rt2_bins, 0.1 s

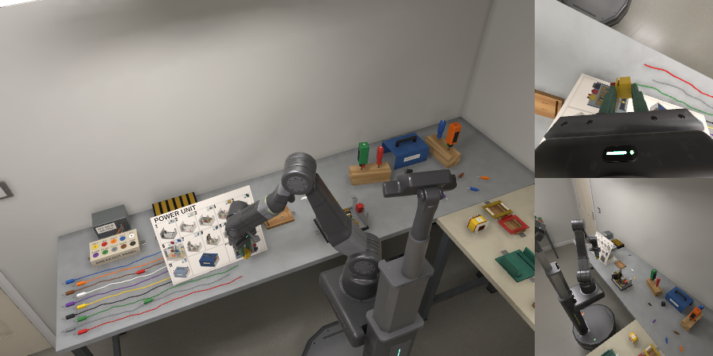R 343 374 106, 0 0 -100, -48 88 0, 26. Base. Camera -728 551 1470, 71 -20 -67, -33 -94 -8

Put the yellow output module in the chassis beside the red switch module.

0 128 128 128 128 128 128 255 128 103 128
